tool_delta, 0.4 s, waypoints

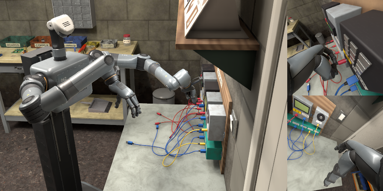R -93 661 1189, 0 100 0, 84 0 -54, 96, tips 17 -13 122, 29 106 123, 6 107 125, -18 107 121. L 274 813 1515, 32 93 -17, -10 -15 -98, 0, tips 17 -42 107, 25 -54 109, 6 -44 69, -13 -40 61. Base. Camera 1002, -1 45 89, 100 3 0

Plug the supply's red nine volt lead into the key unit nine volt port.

R500500500 L508502502500500502500t504483489i499518487m500500496r500499497 B500500500
